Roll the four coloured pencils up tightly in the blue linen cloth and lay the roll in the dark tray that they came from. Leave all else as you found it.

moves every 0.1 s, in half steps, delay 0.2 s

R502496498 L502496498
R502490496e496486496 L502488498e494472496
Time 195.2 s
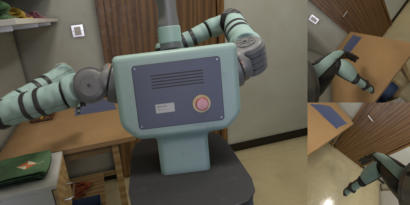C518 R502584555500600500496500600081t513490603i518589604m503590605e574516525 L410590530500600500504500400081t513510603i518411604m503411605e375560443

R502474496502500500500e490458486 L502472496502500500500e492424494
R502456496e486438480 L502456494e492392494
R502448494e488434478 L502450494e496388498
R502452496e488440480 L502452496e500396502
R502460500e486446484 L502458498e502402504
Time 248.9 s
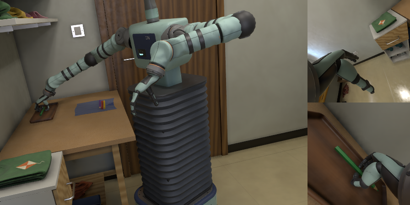C518 R307632659499600500403499476006t515526590i515552591m505537563e395559680 L483576470500600500579500562081t513510603i518411604m503411605e574518493

Rt500498500i499500500m500500499
Rt500501499i500499499m500500498
Rt500503498i500497498m500500497
Rm500500497
Rt501504499i501496499m500500497
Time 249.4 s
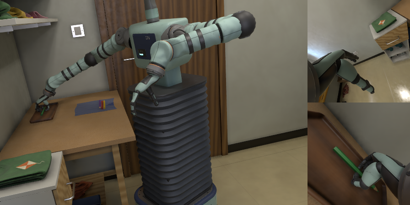C518 R307632659499600500403499476005t515526590i515549591m505537562e395559680 L483576470500600500579500562081t513510603i518411604m503411605e574518493

Rm500500497
Rt500504499
Rt500505498m500500497
R502494500i500496499
R502476500
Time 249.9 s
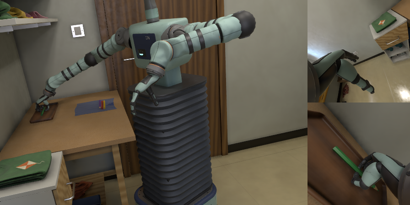C518 R307632659499600500403499476003t515527590i516548591m505537557e395559680 L483576470500600500579500562081t513510603i518411604m503411605e574518493

R506456502m500500498
R528454503500500498500
R556464503500500494500
R582480502502502490500m500501499
R598492502502502488500
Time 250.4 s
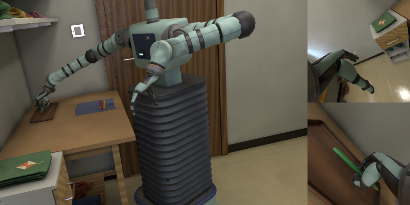C518 R311625659500600501403500476003t515527590i515548591m505537554e398551690 L483576470500600500579500562081t513510603i518411604m503411605e574518493

R604498502500500486500
R606500502500500486500
R606500502502500486500
R604500502502500486500
R604500502502502486500
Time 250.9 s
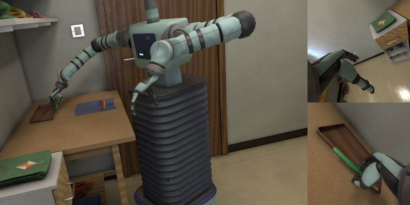C518 R337624660510599503403510477003t515527590i515548591m505538553e406537703 L483576470500600500579500562081t513510603i518411604m503411605e574518493

R604500502502502486500
R606500504502500486500
R606500504502500486500
R604500502502502486500
R604500502502502486500
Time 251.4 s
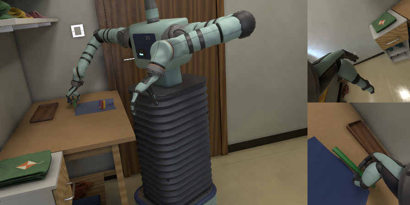C518 R366624661521598506405522478003t515527590i515548591m505538553e410524707 L483576470500600500579500562081t513510603i518411604m503411605e574518493

R604500504502500486500
R596500504502500486500
R560498503
R522498502
hold
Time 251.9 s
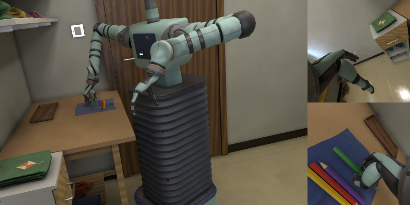C518 R392625661532595508408532480003t515527590i515548591m505538553e411517706 L484576470500600500579500562081t513510603i518411604m503411605e574518493

hold
hold
hold
hold
hold
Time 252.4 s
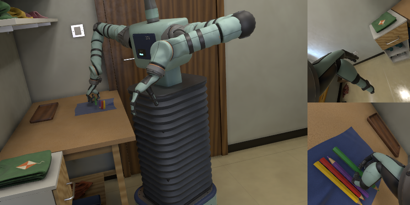C518 R393625661532594508408533480003t515527590i515548591m505538553e411517706 L484576470500600500579500562081t513510603i518411604m503411605e574518493

R500498502
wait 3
R512510500500504498500
R520522502500508498500
R518524504e508536510
R512520504t501503499
R504510500t500501500i500499500
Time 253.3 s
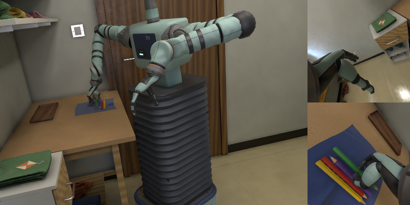C518 R396629661534594507408534483003t515527590i515548591m505538553e413523709 L483576470500600500579500562081t513510603i518411604m503411605e574518493

Rt500499500i500501500
Rt500499500
Rt500498500i500502500
Rt500497500i500503500
hold
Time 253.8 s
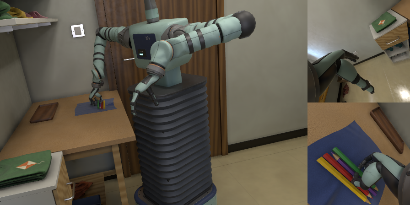C518 R396631662534594507408534483005t515526590i515549592m505538553e413525710 L484576470500600500579500562081t513510603i518411604m503411605e574518493

Rt500500499
Rt500501500
Rt500501500
hold
hold
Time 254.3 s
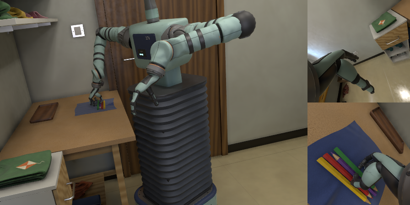C518 R396631662534594507408534483008t514524590i515552592m505538553e413525710 L483576470500600500579500562081t513510603i518411604m503411605e574518493

R496472502
R488446506
R479446526498500504500i499502500m500499503
R475454546498498508500m500499506
R473462557498496510500m500499506
R475468562498496510500i500501500m500500505
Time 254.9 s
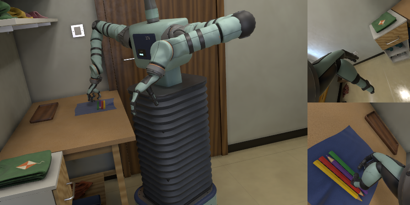C518 R393622665531595506407531483008t514524590i515553592m505537555e408505699 L483576470500600500579500562081t513510603i518411604m503411605e574518493

R485480544m500500504
hold
hold
hold
hold
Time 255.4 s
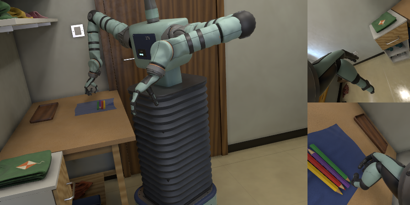C518 R388617675526596505406526480009t514524590i515554592m505536562e408498695 L484576470500600500579500562081t513510603i518411604m503411605e574518493

Rt500498504i499504505m500500504
R502496502t500489511i499514511m499501516
Rt501478514i501526512m498519535
Rt499471509i502526507m498546537
Rt498477503i504519501m499545525
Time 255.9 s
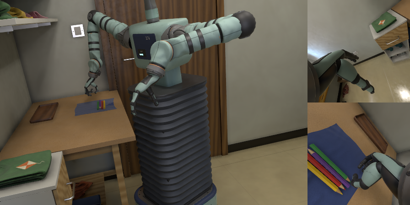C518 R388617675526596505406527480020t515518598i513564601m505536573e408498695 L483576470500600500579500562081t513510603i518411604m503411605e574518493

Rm500533508
Rt499494498m500516500
Rm500508499
hold
hold
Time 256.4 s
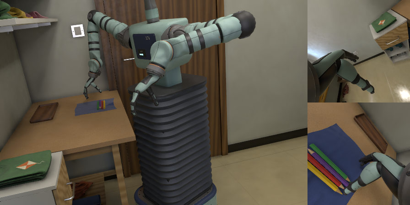C518 R388617675526596505406527480081t513490603i517589604m503587606e408498695 L483576470500600500579500562081t513510603i518411604m503411605e574518493

R500498498500498502500 B500500499
R498498494 B500500497
R496498492500498500500 B500500495
R494496490 B500500493
R492496486500496500500 B500500491
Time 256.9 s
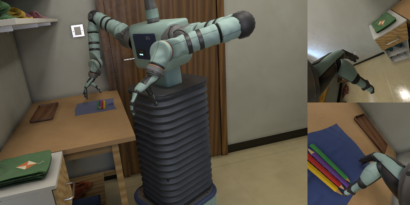C518 R388617675525597506406526480081t513489603i517589604m503590605e409498696 L482576470500600500579500561081t513510603i518411604m503411605e573518492

R490498482500494500500 B500500488
R488498480500494500500 B500500486
R488496478500494500500 B500500485
R487496474498494500500 B500500483
R485498470498492502500 B500500482
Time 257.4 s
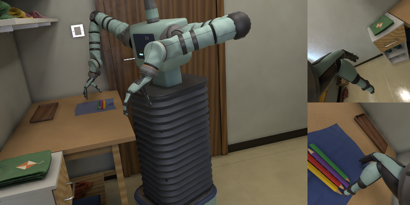C518 R388617675526596506406527480081t513489603i517589604m503590605e411499699 L476576471500600500582500558081t513510603i518411604m503411605e568518489

R483498468500492502500 B500500481
R483496468500492500500 B500500479
R483496468500492500500 B500500478
R481496466500492500500 B500500478
R481498464498492500500 B500500477
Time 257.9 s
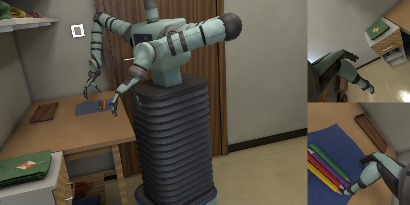C518 R388617675526596506406526480081t513489603i517589604m503590605e416502704 L465576473500600500586500551081t513510603i518411604m503411605e558518485

R481498462498490500500 B500500476
R481496464500490502500 B500500476
R481496464500490502500 B500500477
R481496464498490500500 B500500477
R483498466498492500500 B500500477
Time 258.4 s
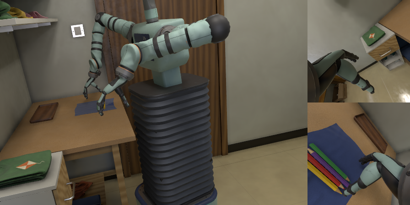C518 R388617676525597506406526480081t513489603i517589604m503590605e418502704 L453576477500600500590500543081t513510603i518411604m503411605e547518480

R483498466500492500500 B500500478
R483496468500492500500e475496461 B500500479
R483496470500492502500e479498468 B500500480
R485498472500492502500e481498470 B500500481
R487498474500494500500e483502474 B500500483
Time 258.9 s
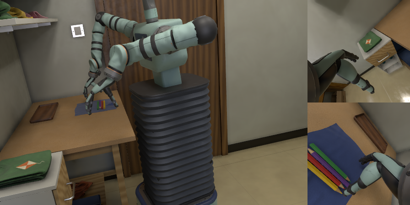C518 R388617676525597506405526480081t513489603i517589604m503590605e419501702 L443576482500600500593500536081t513510603i518411604m503411605e536518477

R488496476500494500500e486500478 B500500485
R490496480500494500500e486500478 B500500486
R490498482498496500500e488500482 B500500487
R492498484498496500500 B500500489
R494498488 B500500492
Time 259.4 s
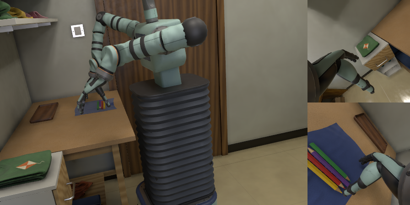C518 R388617676526596505405526481081t513489603i517589604m503590605e420501700 L435576486500600500595500530081t513510603i518411604m503411605e529518475

R496496492500498502500 B500500494
R498496496 B500500496
hold
R502498500
hold
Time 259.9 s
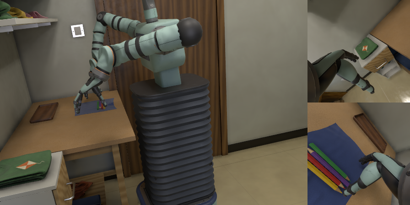C518 R388617676525597505405526481081t513489603i517589604m503590605e421501700 L433576487500600500596500528081t513510603i518411604m503411605e526518475

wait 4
R498498496500498500500 B500500497
R494498488 B500500493
R490498482500496500500 B500500489
R490496482500494500500 B500500488
R492496486e496504496 B500500490
Re498506500 B500500494
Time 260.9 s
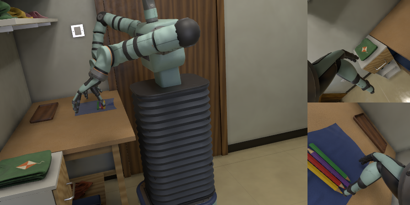C518 R388617676525597505405526481081t513489603i517589604m503590605e421501699 L430577489500600500597500526081t513510603i518411604m503411605e522518474

R502498498
hold
hold
hold
hold
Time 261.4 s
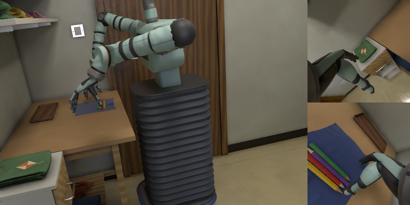C518 R388617676525597505405526481081t513489603i517589604m503590605e422502700 L428577490500600500597500524081t513510603i518411604m503411605e521518474

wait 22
R500498500 B500500499
R500496498 B500500498
hold
hold
hold
hold
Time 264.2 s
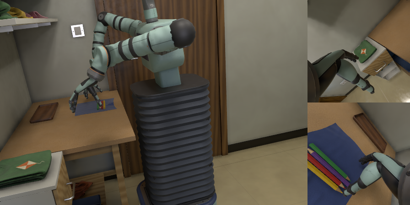C518 R389616676525597505405526482081t513489603i517589604m503590605e422502700 L428577490500600500597500524081t513510603i518411604m503411605e520518474

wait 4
R500498498 B500500499
Re500504502
B500500498
R502496502
hold
hold
hold
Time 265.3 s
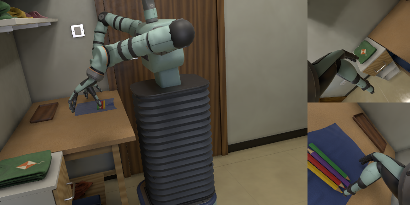C518 R389616676525597505405526482081t513489603i517589604m503590605e423502701 L427577491500600500597500523081t513510603i518411604m503411605e520518474

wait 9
R502498502
R508496514500508498500
R519496536498522496500
R533494563498536494500e523488528
R548494589498550494500e535488541
R560490603496562496500e553486557
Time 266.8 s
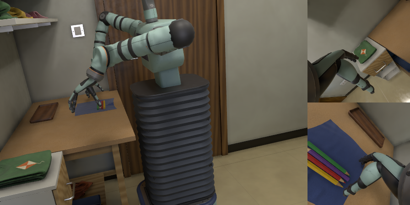C518 R392616684529596500404529497081t513489603i517589604m503590605e426500705 L427577491500600500597500523081t513510603i518411604m503411605e520518474

R556482603496560500500e571486567
R536478585498542506500e581500572
R511480558502516514500e583518572
R487484532506494518500e579538568
R474492507506482518500e569562561
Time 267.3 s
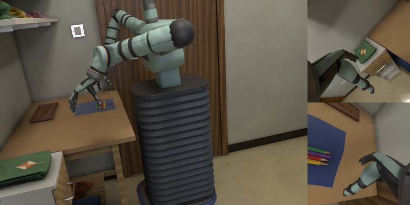C518 R403612707521597485410525535081t513489603i517589604m503590605e446500724 L428576491500600500597500523081t513510603i518411604m503411605e520518474

R470504479504474516500e555586553
R467514449502468514500e539606543
R464520417500460512500e514618524 Le498502500
R460520391498454510500e492620506
R459514371498450510500e470612491
